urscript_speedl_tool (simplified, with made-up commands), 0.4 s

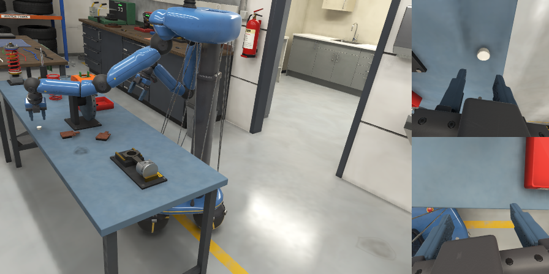R -385 619 1875, -40 90 -18, -77 -22 60, 94. L -835 683 1538, -19 91 37, -89 0 -45, 46. Base. Camera 753, 4 42 91, 100 -10 0

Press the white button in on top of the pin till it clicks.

right: speedl(in_tool([0.000, 0.000, 0.000, 0.00, 0.00, 0.00]), a=5)
right: rq_move(0)
left: speedl(in_tool([0.010, 0.002, 0.021, -0.19, 0.00, -0.42]), a=5)
left: rq_move(130)
set_base([0.000, 0.000, 0.002])
